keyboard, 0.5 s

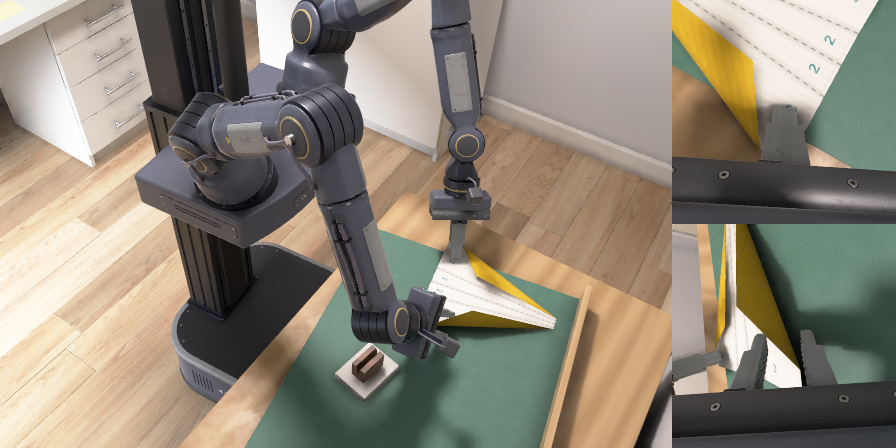R 205 988 671, 57 69 44, -31 68 -66, 30. L 252 1003 856, 0 90 -44, -100 0 0, 0. Base. Camera 1039, 1 74 68, 100 -1 0

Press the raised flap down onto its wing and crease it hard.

R> d31 r19 s13 k5 q9 j1 L> a32 r21 s60 k13 e12 j2
